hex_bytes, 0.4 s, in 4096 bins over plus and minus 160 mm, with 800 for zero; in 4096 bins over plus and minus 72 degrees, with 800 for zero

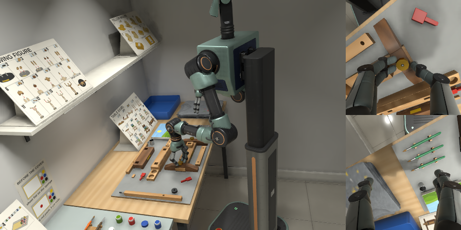R 86 830 1837, 0 100 0, -64 0 -77, 126, tips 0 -75 146, 12 74 147, -12 74 147. L -98 927 1342, 0 100 0, -78 0 -63, 29, tips 0 24 146, 12 -22 146, -12 -23 147. Base. Camera 992, -6 42 90, 99 15 0

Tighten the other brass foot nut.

80080080080080080000080080080080080080080080080080C7F08077FF80728EC57800800800800800800800800800800800800
